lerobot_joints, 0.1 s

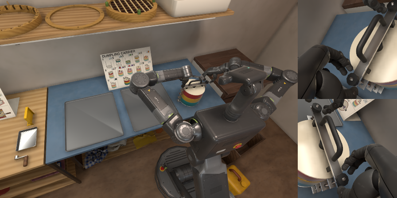R joints 121 69 -109 123 93 -54 15, 421 -214 201, 0 1 -100, 76 65 1, 31, tips 14 24 124, 24 70 125, 6 69 125, -10 41 63, -21 40 57. L joints 111 28 -97 115 74 -63 59, 431 -14 201, 0 0 -100, -82 58 1, 31, tips 15 -24 124, 24 -70 125, 6 -70 125, -10 -40 62, -22 -40 56. Torso joints 272. Base. Camera -223 500 985, 58 -22 -78, -30 -95 5
{"right_j1.pos": 121.0, "right_j2.pos": 68.7, "right_j3.pos": -109.0, "right_j4.pos": 122.8, "right_j5.pos": 93.3, "right_j6.pos": -54.2, "right_j7.pos": 14.9, "right_grip.pos": 32, "right_thumb_x.pos": 14.0, "right_thumb_y.pos": 23.6, "right_thumb_z.pos": 123.9, "right_index_x.pos": 23.6, "right_index_y.pos": 69.6, "right_index_z.pos": 125.1, "right_middle_x.pos": 6.2, "right_middle_y.pos": 69.2, "right_middle_z.pos": 125.0, "right_ring_x.pos": -9.7, "right_ring_y.pos": 40.5, "right_ring_z.pos": 63.0, "right_little_x.pos": -21.4, "right_little_y.pos": 39.5, "right_little_z.pos": 56.7, "left_j1.pos": 111.0, "left_j2.pos": 27.7, "left_j3.pos": -97.0, "left_j4.pos": 115.0, "left_j5.pos": 73.7, "left_j6.pos": -63.1, "left_j7.pos": 59.4, "left_grip.pos": 32, "left_thumb_x.pos": 15.0, "left_thumb_y.pos": -23.7, "left_thumb_z.pos": 124.2, "left_index_x.pos": 23.5, "left_index_y.pos": -70.2, "left_index_z.pos": 125.4, "left_middle_x.pos": 6.3, "left_middle_y.pos": -69.6, "left_middle_z.pos": 125.5, "left_ring_x.pos": -9.9, "left_ring_y.pos": -40.1, "left_ring_z.pos": 61.8, "left_little_x.pos": -21.5, "left_little_y.pos": -39.7, "left_little_z.pos": 56.5, "t1.pos": 272.4, "forward.pos": 0.0, "left.pos": 0.0, "turn_left.pos": 0.0}

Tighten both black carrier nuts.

{"right_j1.pos": 117.8, "right_j2.pos": 68.1, "right_j3.pos": -106.3, "right_j4.pos": 117.5, "right_j5.pos": 105.8, "right_j6.pos": -54.6, "right_j7.pos": -7.7, "right_grip.pos": 32, "right_thumb_x.pos": 14.9, "right_thumb_y.pos": 23.5, "right_thumb_z.pos": 123.9, "right_index_x.pos": 23.6, "right_index_y.pos": 69.7, "right_index_z.pos": 125.0, "right_middle_x.pos": 6.2, "right_middle_y.pos": 69.2, "right_middle_z.pos": 125.0, "right_ring_x.pos": -9.7, "right_ring_y.pos": 40.5, "right_ring_z.pos": 65.0, "right_little_x.pos": -21.4, "right_little_y.pos": 39.5, "right_little_z.pos": 58.7, "left_j1.pos": 113.4, "left_j2.pos": 20.2, "left_j3.pos": -98.0, "left_j4.pos": 114.9, "left_j5.pos": 69.7, "left_j6.pos": -79.0, "left_j7.pos": 89.4, "left_grip.pos": 33, "left_thumb_x.pos": 15.2, "left_thumb_y.pos": -23.5, "left_thumb_z.pos": 124.2, "left_index_x.pos": 23.7, "left_index_y.pos": -69.4, "left_index_z.pos": 125.4, "left_middle_x.pos": 6.6, "left_middle_y.pos": -69.7, "left_middle_z.pos": 125.5, "left_ring_x.pos": -9.9, "left_ring_y.pos": -40.1, "left_ring_z.pos": 63.8, "left_little_x.pos": -21.5, "left_little_y.pos": -39.7, "left_little_z.pos": 58.5, "t1.pos": 272.4, "forward.pos": 0.0, "left.pos": 0.0, "turn_left.pos": 0.0}
